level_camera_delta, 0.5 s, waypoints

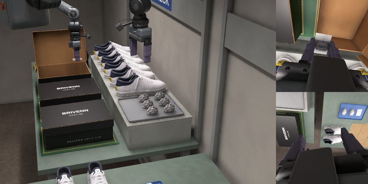R 8 482 1413, 0 100 0, 52 0 -85, 94. L -397 772 2225, 0 100 0, -26 0 97, 37. Base. Camera 1004, 0 42 91, 100 0 0

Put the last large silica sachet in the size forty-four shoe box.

R500500500500500500500 L423572543500498500497 B500500500
